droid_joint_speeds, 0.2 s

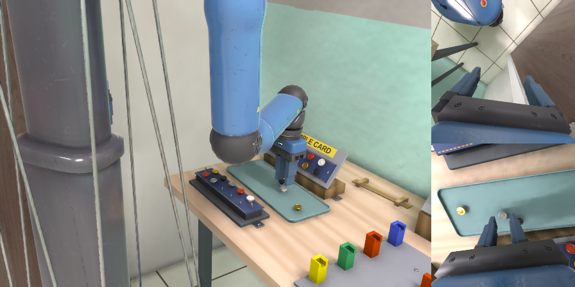R joints 6 -3 99 0 -96 29, 415 -248 47, 0 0 -100, 57 82 0, 29. L joints 24 -5 116 0 -112 -26, 371 341 137, 0 0 -100, 5 100 0, 94. Torso joints 736. Base. Camera -652 -490 617, 84 36 -40, 40 -92 2

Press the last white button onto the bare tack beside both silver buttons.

[0.02, 0.00, -0.02, 0.00, 0.02, -0.02, 0.70, 0.00, 0.00, 0.00, 0.00, 0.00, 0.00, 0.00, 0.000, 0.000, 0.000, 0.00]
